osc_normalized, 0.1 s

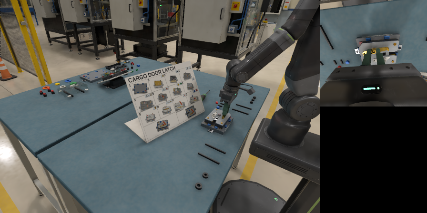R 327 79 74, 0 0 -100, 0 100 0, 15. Base. Camera 141 887 553, 51 -69 -52, -80 -60 2

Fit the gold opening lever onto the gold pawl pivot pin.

[0.002, 0.003, -0.012, 0.000, 0.000, 0.000, 1.00, 0.000, 0.000, 0.000]
